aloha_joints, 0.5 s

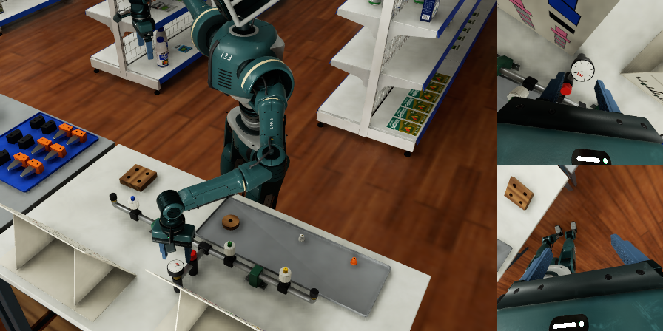R joints -12 113 37 128 -58 94 -131, 300 -296 1226, -1 0 -100, 0 -100 0, 110. L joints 66 66 -70 70 -98 84 -123, 485 507 985, 0 0 -100, 81 -59 0, 58. Torso joints 505. Base. Camera 721 1441 2127, -34 -68 -65, -90 44 1
[1.143, 1.144, -1.223, 1.223, -1.719, 1.466, -2.146, 0.53, -0.205, 1.966, 0.641, 2.240, -1.009, 1.637, -2.285, 1.00, 0.505, 0.000, 0.000, 0.000]

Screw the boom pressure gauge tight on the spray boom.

[1.128, 1.428, -1.179, 1.782, -1.640, 1.535, -1.859, 0.82, -0.205, 1.967, 0.641, 2.240, -1.009, 1.637, -2.285, 1.00, 0.505, 0.000, 0.000, 0.000]
